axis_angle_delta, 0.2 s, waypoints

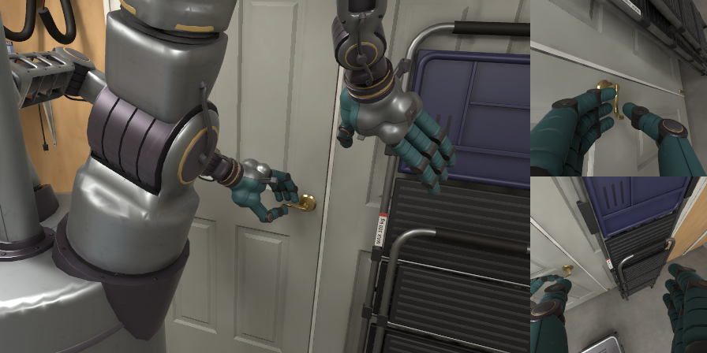R 507 -495 1269, 66 -24 -71, -41 -91 -8, 202, tips 0 -119 232, 37 117 234, 0 116 235, -37 116 235. L 756 -188 985, 65 -51 -57, -66 0 -75, 21, tips 0 23 231, 37 -17 232, 0 -26 236, -37 -23 234. Camera -371 -473 1515, 89 28 -35, 32 -95 4

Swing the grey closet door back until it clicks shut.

right position: 0.0 0.0 0.0; rotation: -0.70 -0.17 -0.69 0.1; thumb: 0.0 0.0 0.0; index: 0.0 -0.1 0.1; middle: 0.0 0.0 0.0; ring: 0.0 0.0 0.0
left position: -3.0 1.6 2.1; rotation: -0.28 0.23 -0.93 0.2; gripper: 5.1; thumb: 0.0 1.9 0.1; index: 0.0 -2.1 0.2; middle: 0.0 -1.5 -0.1; ring: 0.0 -1.7 0.0
